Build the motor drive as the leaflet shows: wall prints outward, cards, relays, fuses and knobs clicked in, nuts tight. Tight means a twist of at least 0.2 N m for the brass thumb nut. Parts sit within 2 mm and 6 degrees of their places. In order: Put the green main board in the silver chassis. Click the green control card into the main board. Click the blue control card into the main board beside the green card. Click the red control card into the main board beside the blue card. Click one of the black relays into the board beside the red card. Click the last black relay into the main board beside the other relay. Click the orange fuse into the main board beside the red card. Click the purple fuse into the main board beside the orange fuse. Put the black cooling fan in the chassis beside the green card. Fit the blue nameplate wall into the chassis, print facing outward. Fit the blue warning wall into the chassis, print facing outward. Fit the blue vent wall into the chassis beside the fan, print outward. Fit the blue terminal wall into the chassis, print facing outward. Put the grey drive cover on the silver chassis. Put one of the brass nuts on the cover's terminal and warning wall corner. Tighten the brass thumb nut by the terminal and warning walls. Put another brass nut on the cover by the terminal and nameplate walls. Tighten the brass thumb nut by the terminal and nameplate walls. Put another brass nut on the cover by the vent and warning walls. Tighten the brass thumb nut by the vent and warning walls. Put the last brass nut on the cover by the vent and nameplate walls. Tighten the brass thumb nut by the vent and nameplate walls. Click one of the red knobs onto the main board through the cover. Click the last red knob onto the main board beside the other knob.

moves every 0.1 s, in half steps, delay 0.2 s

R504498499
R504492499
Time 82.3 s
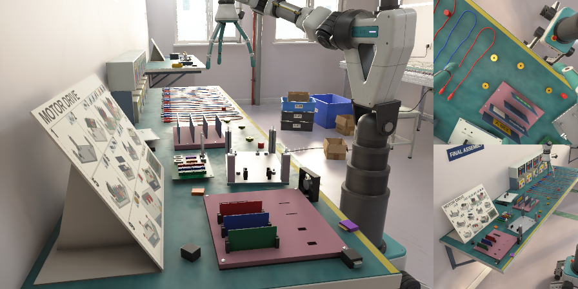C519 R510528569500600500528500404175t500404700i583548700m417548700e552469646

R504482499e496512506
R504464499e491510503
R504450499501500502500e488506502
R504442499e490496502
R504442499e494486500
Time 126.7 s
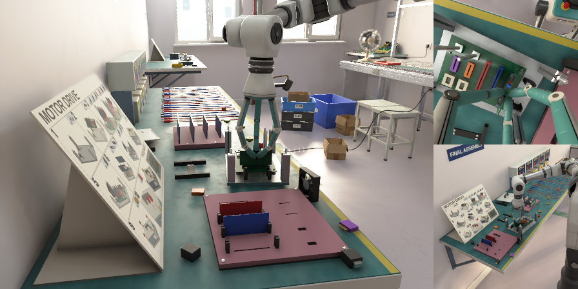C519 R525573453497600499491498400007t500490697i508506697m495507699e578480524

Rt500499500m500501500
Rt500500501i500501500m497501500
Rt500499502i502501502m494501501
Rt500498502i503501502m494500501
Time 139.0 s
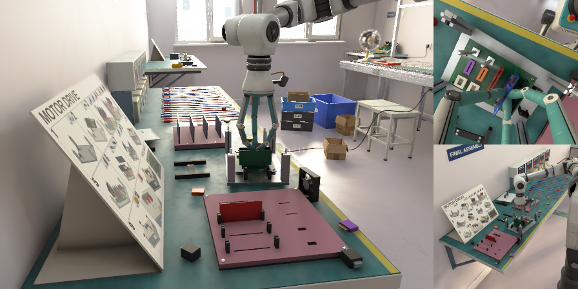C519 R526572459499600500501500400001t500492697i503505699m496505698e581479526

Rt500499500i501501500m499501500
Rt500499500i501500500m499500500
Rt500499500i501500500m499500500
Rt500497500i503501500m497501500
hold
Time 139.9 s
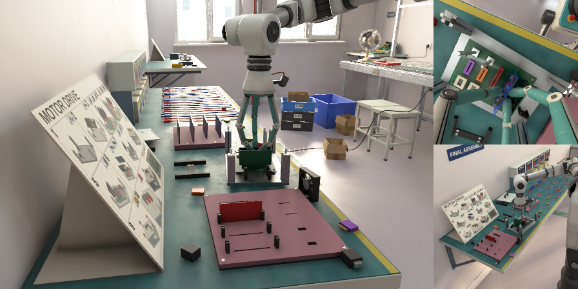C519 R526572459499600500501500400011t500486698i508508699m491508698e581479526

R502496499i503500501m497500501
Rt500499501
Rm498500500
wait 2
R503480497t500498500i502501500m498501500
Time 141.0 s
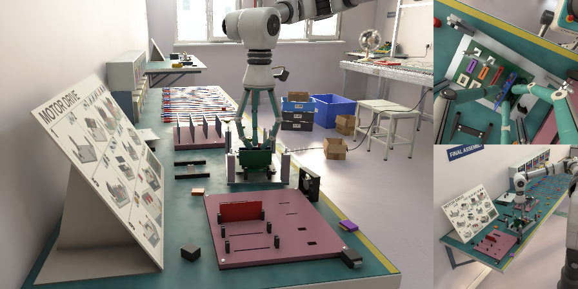C519 R526568459499600499501500400024t500482700i516510700m484509699e581477527

R491490448500496500500
R489490429500496500500
R481490403498494501500
R477488379498494501500
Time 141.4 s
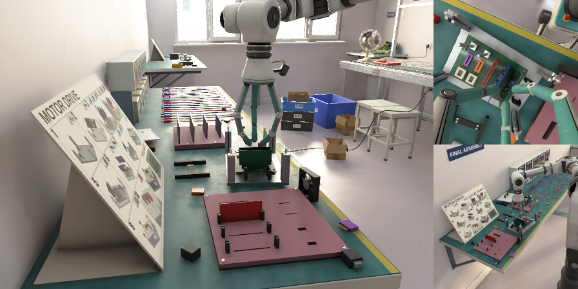C519 R525565453499600500502500400024t500482700i516510700m484509699e578478524

R472486361497492499500
R471486353497492499500
R473488358497492499500e425512393
R478488372498492501500e438508401
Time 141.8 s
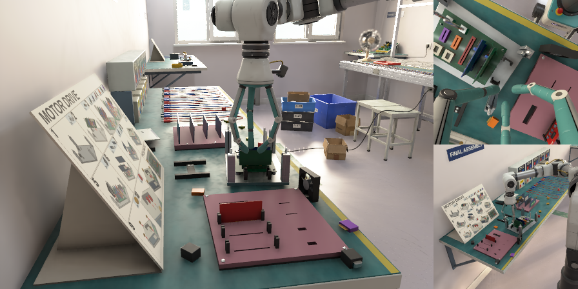C519 R520563434499600498505498400024t500482700i516510700m484509699e565482512

R481490392
R486492409498494501500
R486496420
R486502426498496501500
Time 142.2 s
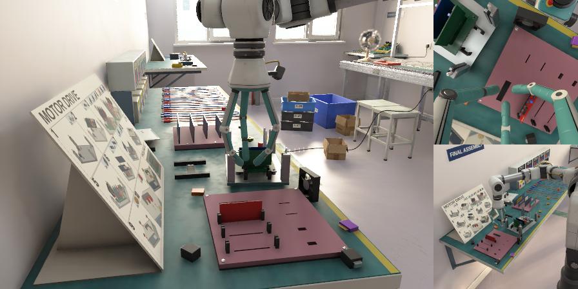C519 R516562412500600498510498401024t500482700i516510700m484509699e553484494

R487514430498496501500
R489524436
R494534455
R497536474501498502500
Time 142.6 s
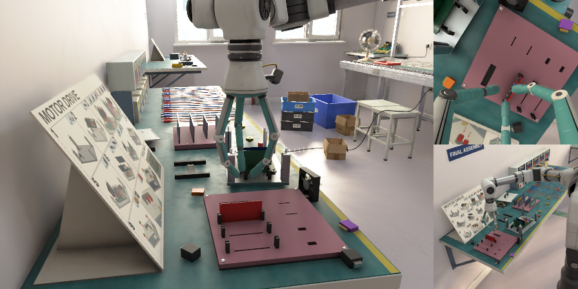C519 R513562398501600497512497401024t500482700i516510700m484509699e548485482

R501526491
R503512497
hold
hold
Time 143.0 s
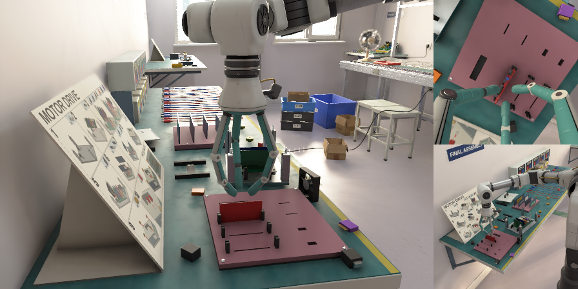C519 R512568392500600497514497401024t500482700i516510700m484509699e547488476

hold
R504514499497500499500
R504530500
R504540500497500499500
R503536501498500501500
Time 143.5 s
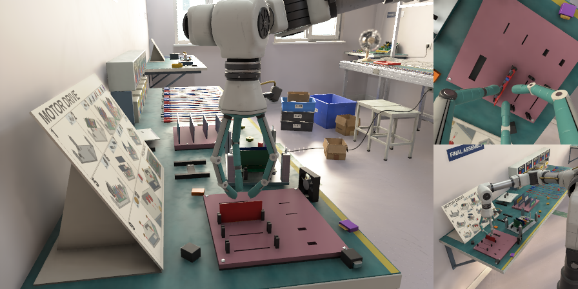C519 R512569392500600497514497401024t500482700i516510700m484509699e547489476

R504524499
hold
hold
hold
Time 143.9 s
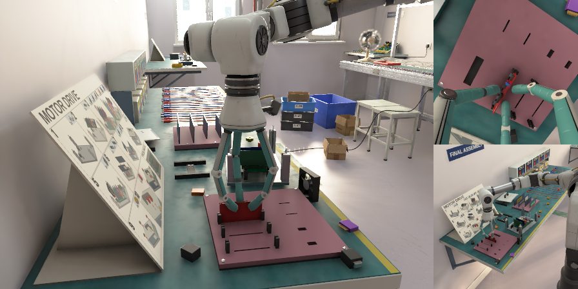C519 R512576392501600495514495401024t500482700i516510700m484509699e548492476

R503498501t500503500i497498500m502499500
R501498502t500506500i495497500m504498500
R501498502
Rt500506500i495497500m504498500
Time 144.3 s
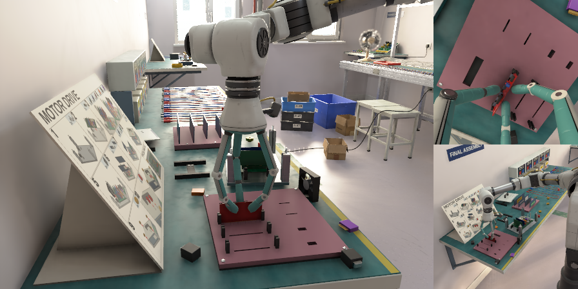C519 R512576393501600495514495401021t500483700i515509700m485509699e548492476

Rt500506500i495497500m504498500
Rt500506500i495497500m504498500
Rt500500499i500499499m504497500
Rm504497500
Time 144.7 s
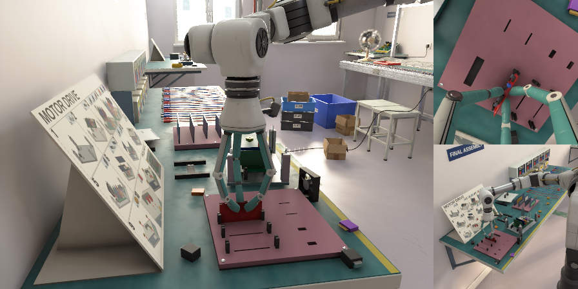C519 R512576393501600495514495401010t500490700i509506700m489507700e548492477

Rm505496500
Rt500501500m505496500
Rt500501500m505496499
Rt500507498i492495497m509493496
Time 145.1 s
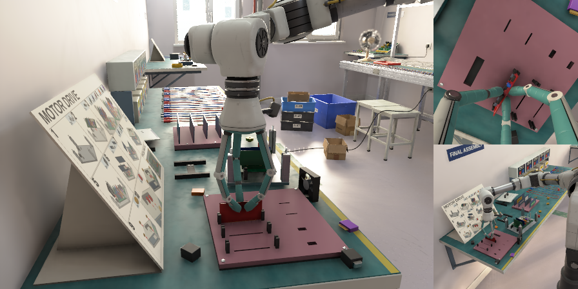C519 R512576393501600495514495401009t500488699i510506699m493505700e548492477

Rt500518492i478487489m523485487
Rt500529487i466480481m535478478
Rt500530485i468480481m536477477
Rt500529486
Rm534476478
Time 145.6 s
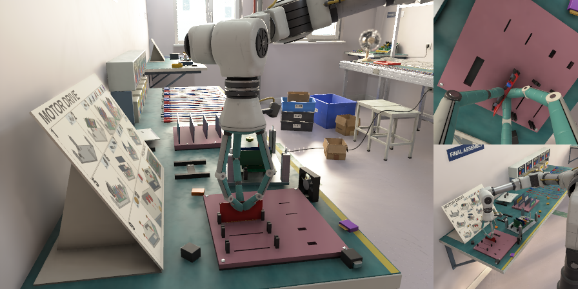C519 R512576393501600495514495401001t500491698i505504697m497504699e548492477

Rt500528487i470479482
hold
R504494499
R504480499
R504460499
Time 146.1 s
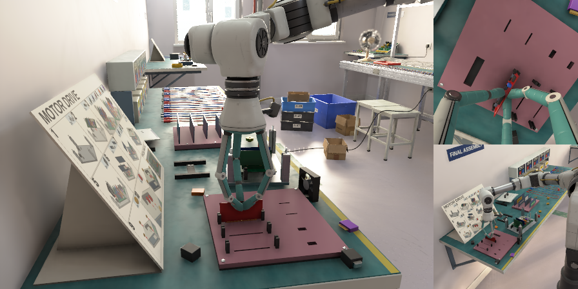C519 R512576393501600495514495401001t500492698i504505697m497505699e548492477

R503438501i471478482m533474477
R504426505
R505430519
R509442535502502499500
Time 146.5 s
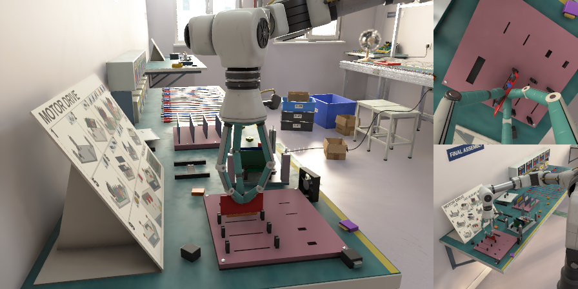C519 R512571393500600495514495401001t500491698i504505697m497505699e548490477

R512458551
R514468561502504499500
R516476567
R517478575502504499500
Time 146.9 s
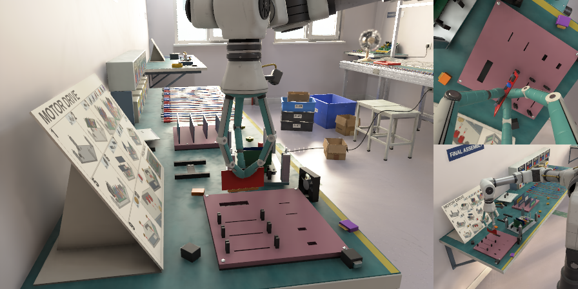C519 R513561398500600496513496401001t500491698i505504697m497504699e549485483

R521478592502506499500i471478483m532473478
R524474611502506499500e550474595
R526472623502508499500
R527472626504508499500
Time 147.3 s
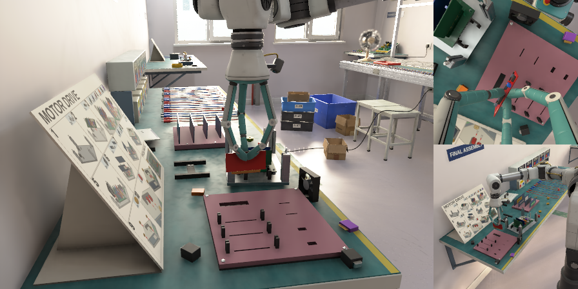C519 R515557411500600496511496401001t500491698i504504697m497504699e554483494

R526476623504506500500
R525482619504506500500
R525490614504506499500
R524500613502506499500i473478483
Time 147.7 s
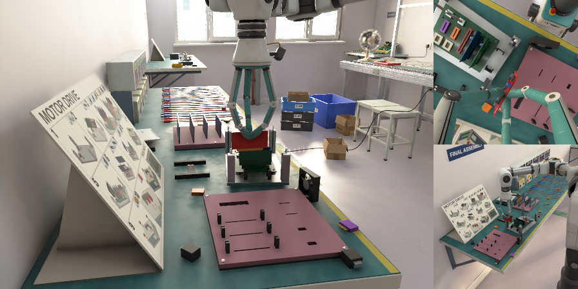C519 R519553433500600497506497400000t500490698i504504697m497503699e565478512

R523516609502506499500
R521536603503506501500
R517558581
R514574555502504499500
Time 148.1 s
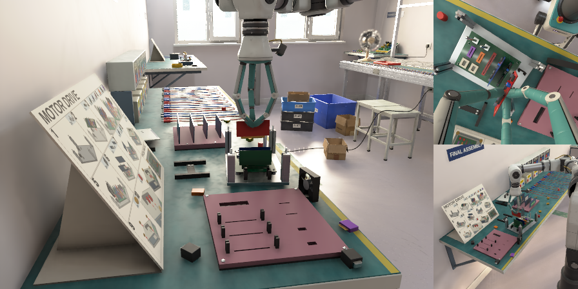C519 R523553453500600498503498400000t500490698i505503697m497503699e578475525

R508572527502502499500m531473478
R504558511
R503532501
hold
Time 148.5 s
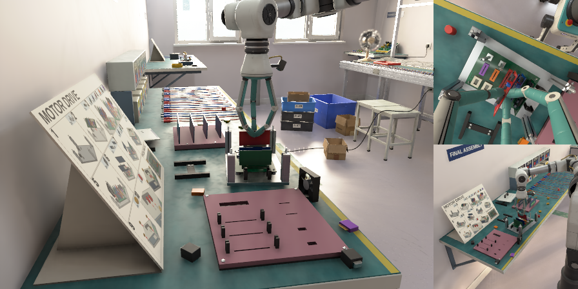C519 R525565465500600499500499400000t500490698i505503697m497503699e585476530

Ri474479484
hold
hold
R503500497501502502500t499533485i471477482m534471475
R502502495499504503500t499533484i470476481m534470474
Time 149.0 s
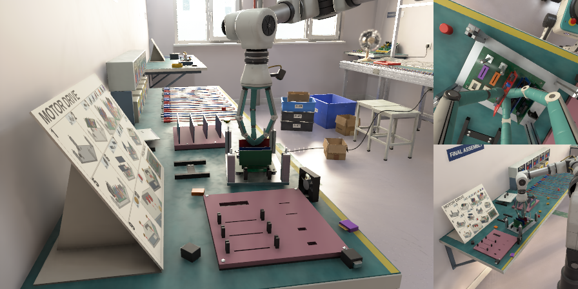C519 R525569466500600500500500400000t500490698i505503697m497503699e585477529

R503504497t499533484m535470474
R501504497t499533484
R502510499t499533484
R501518497
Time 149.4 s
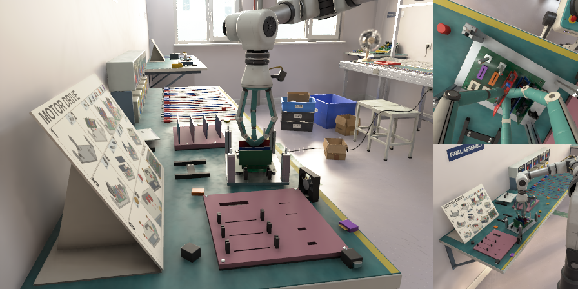C519 R525570465499600499499499400000t500490698i505503697m497503698e585477529

R502522499
R502526499i464479478
R504532500
R506536500t500533485m538477474
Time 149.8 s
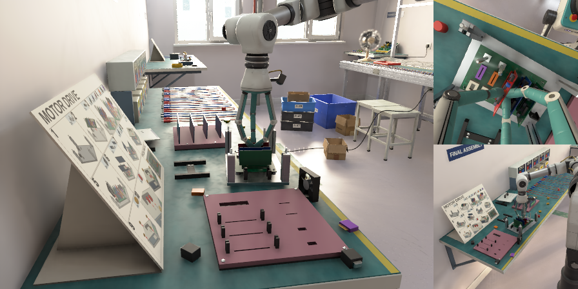C519 R525572465499600499498499400000t500490698i504503697m497503698e585478529

R504534500
R503528501501500497500
R503516501
R504506500
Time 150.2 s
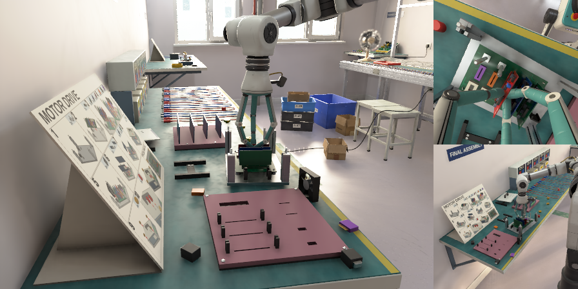C519 R525573465498600499498499400000t500491697i504503696m498503698e584478529

R504504500
R504504500
hold
hold
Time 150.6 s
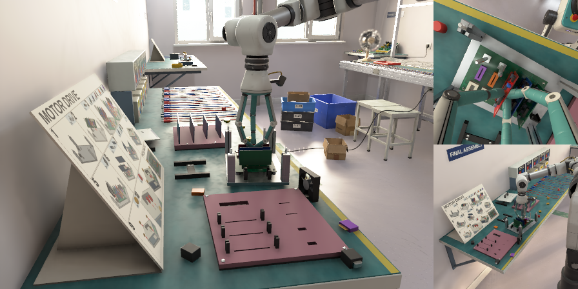C519 R525573465499600499498499400000t500491697i504504696m497504698e584478529

R504502499t500517494i481488491m521487489
R502498499t500501500i499500500m500500501
Rt500499500i501500500m499500500
R502498499t500499500i501500500m499500500
Rt500499499i501500499m499500499
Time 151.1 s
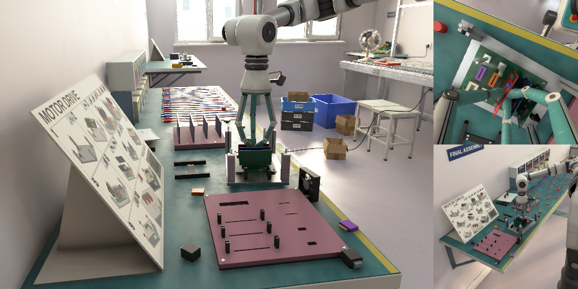C519 R525573465499600499498499400002t500490697i504504697m497504699e584478529

Rt500499499m499500499
Ri501500500
Rt500499500
hold
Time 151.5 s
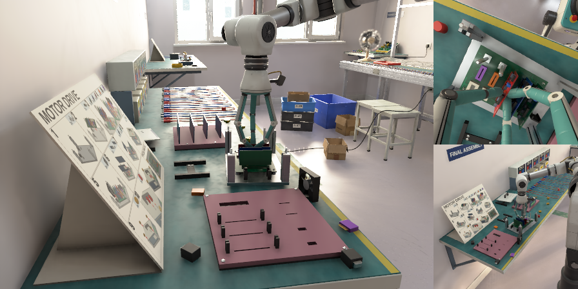C519 R525573465500600499498499400007t500487697i506506696m495506699e584478529

hold
R503480497t500492501i508504501m490504500e504488505
R503462497501498502500t500491502i510505502m487506501
R507440489498490501500t500493502i510505502
R511432477497480499500
R515436458494460500500i503501501
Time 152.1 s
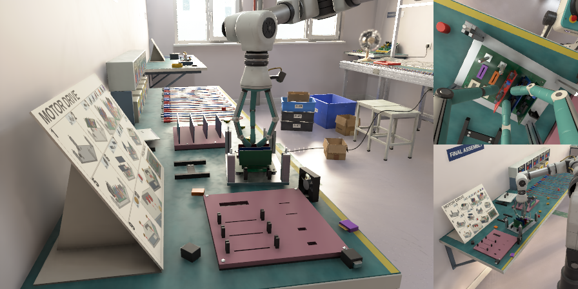C519 R525569465499600500499500400025t500479698i515510698m485510699e584477529

R518452440492444501500m499500500
R522470428489432500500
R524484425490426502500i501500500
R525492423490424502500m499500500
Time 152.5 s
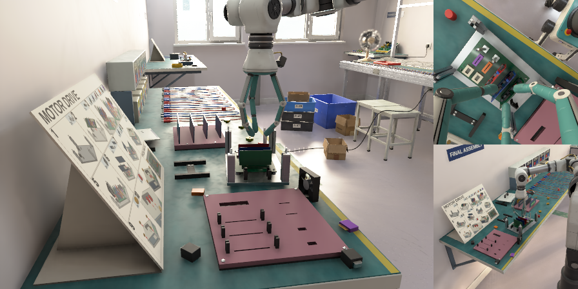C519 R527559457500600495524496403031t500478699i519511700m482512699e584475529

R525498423489424504500
R525502418487422505500e476510481
R528506413486416507500e472510476
R531510399483402511500
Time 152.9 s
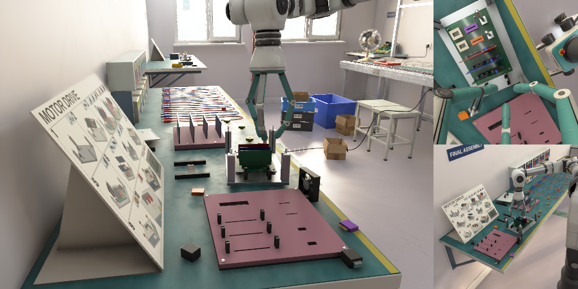C519 R531558444502599489564491424032t500478699i519511700m481512699e579477526

R537512386480388514500t500499501
R539512375477378519500
R540512372475374524500
R540512370472374527500
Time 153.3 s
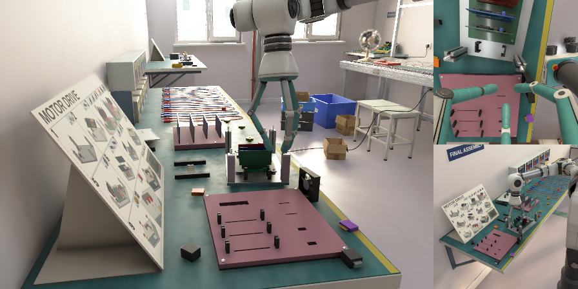C519 R537560426505598481596490475032t500477699i519511700m480512699e573480520

R540514370471376532500e461530446
R542514370470378534500
R540514372471380536500
R537512382473390536500
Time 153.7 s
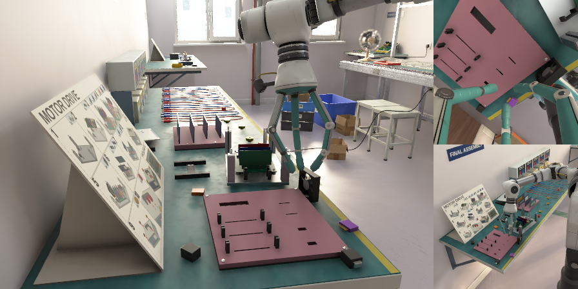C519 R543563403508595470587508548032t500477700i519511700m480512699e565486510

R533510394475402535500
R528510409476418532500
R525510423479430529500
R524512432481438528500
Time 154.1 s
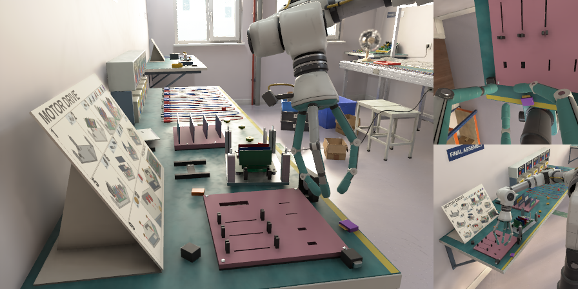C519 R549565382511591461538533587032t500477700i519511700m480512699e558492498

R521518437483442528500
R520528439484446525500
R518538444485454523500
R513542461489468517500
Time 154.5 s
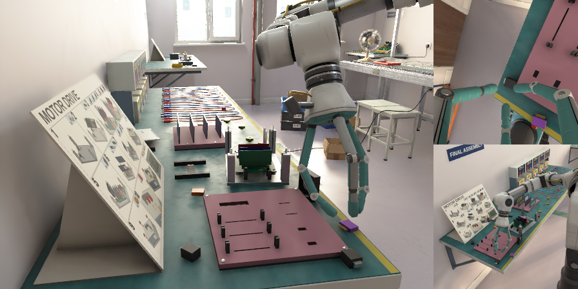C519 R553568370512588455497546589032t500477700i519511700m480512699e556497491

R507540478493482509500
R505526492
hold
hold
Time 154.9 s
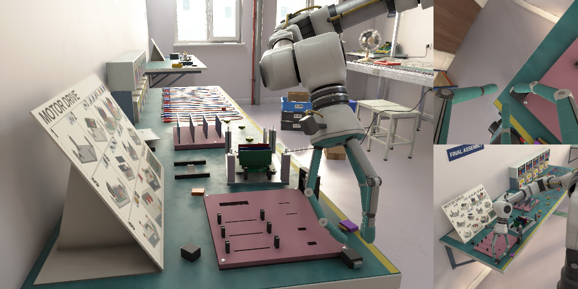C519 R555575363514587452476550583032t500477700i519511700m480512699e555502485

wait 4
R503500501
hold
hold
hold
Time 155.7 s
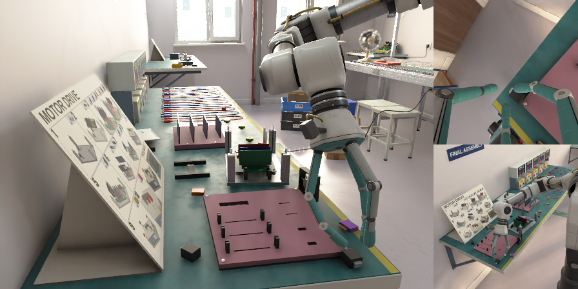C519 R555576363514586452476550583032t500477700i519511700m480512699e556503485

hold
Rt500516497
Rt500522493
Rt500522493
Rt500521491
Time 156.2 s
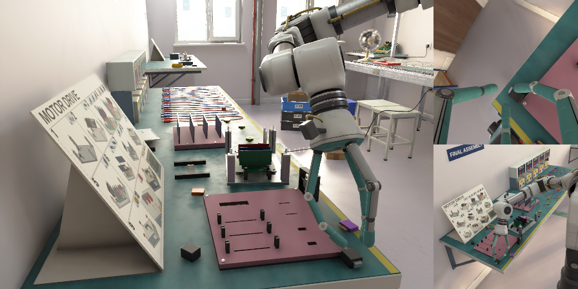C519 R555576363514586452476550583030t500480699i519511700m480512699e556503486

Rt500520490
Rt500519490
Rt500516491
Rt500514493
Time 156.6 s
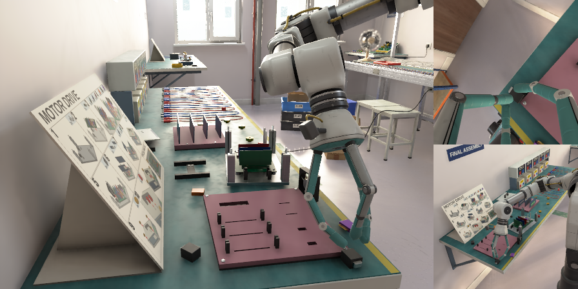C519 R555576363514587452476550583025t500511688i519511700m480512699e556503486

Rt500512494
hold
hold
R501514497500502500500
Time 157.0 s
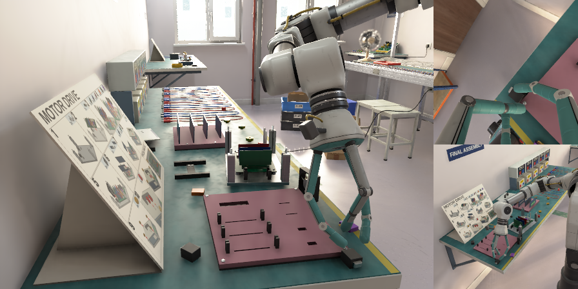C519 R555576363514586452476550583038t500531678i519511700m480512699e556503486

R500528496
R500538496500504500500
R501536497501502502500e504510499
R502524499
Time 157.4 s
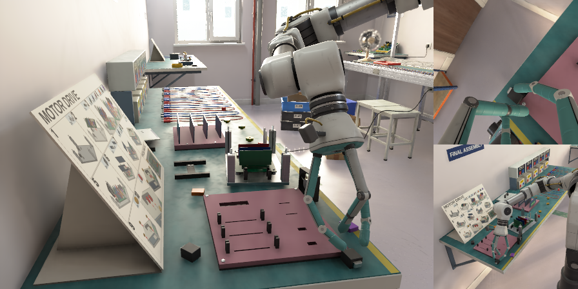C519 R555578363513587452477550583040t500534676i519511700m480512699e556504485

R502512499
hold
hold
hold
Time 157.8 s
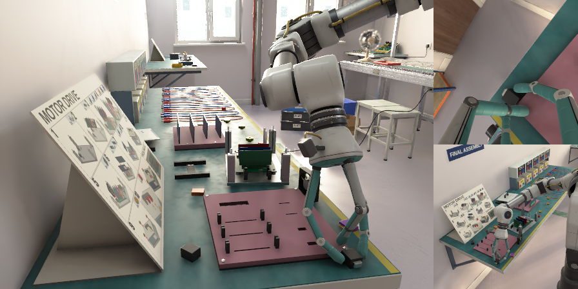C519 R555583363512587452477550584040t500534676i519511700m480512699e556505485

Ri494496500m506496501
Ri491495499m508495499
Ri491495498m509495498
Ri489495497m512494496
Ri489496496
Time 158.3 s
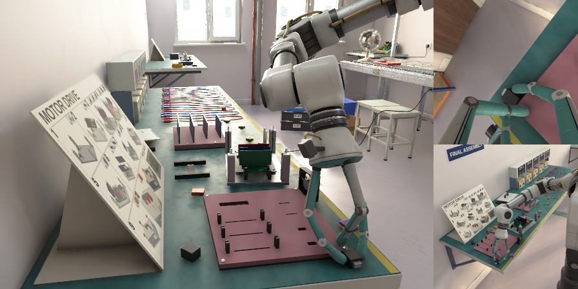C519 R555583363512587452477550584034t500534676i516508700m484509700e556505485

Ri489497497m511497497
Ri489499497
Rm511499497
hold
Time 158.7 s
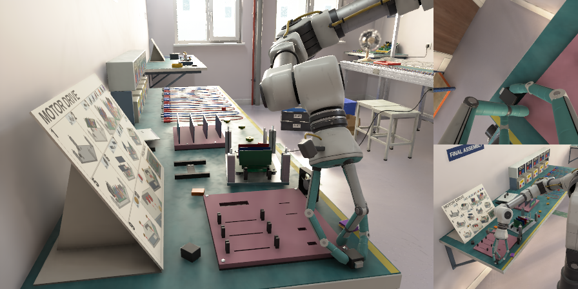C519 R555583363512587452477550584031t500534676i515505699m485506699e556505485

hold
R502480499
R502464499502500499500
R498452501511502502500
R495454504523502504500
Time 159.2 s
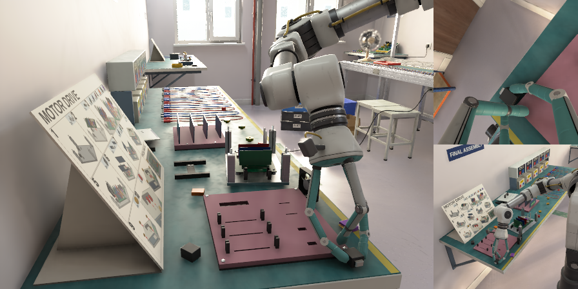C519 R555582363513587452477550584031t500534676i515506699m485506699e556505485

R492464507534504507500
R490476508540504509500
R489488510542506510500
R487492511545506511500
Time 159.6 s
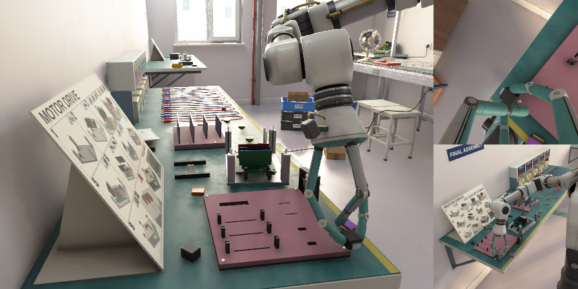C519 R553575365510593464478537590031t500534676i515506699m485506699e552499480

R486498514554506512500
R480500516563508515500
R478502516573508520500
R477502519579510522500
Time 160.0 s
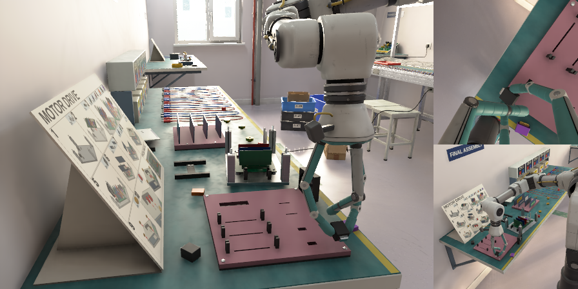C519 R550575369503600491479509597031t500534676i515506699m485506699e546493466

R477504519579508524500e502466333
R478506521575508524500e515464337
R481504518565506521500e523464355
R485504516552506519500e527470377
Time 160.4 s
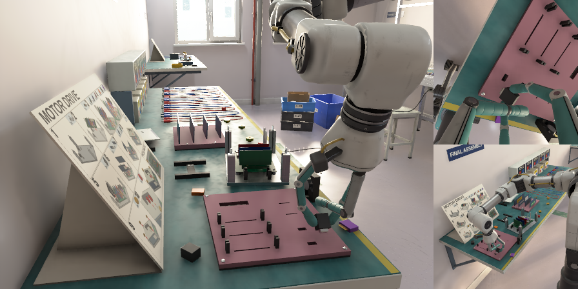C519 R545576376491593536486463592031t500534676i515505699m485506699e543487439

R488506513542504516500e530480402
R490512512535504513500e530492419
R492520507525502510500e528508436
R496524506518502508500
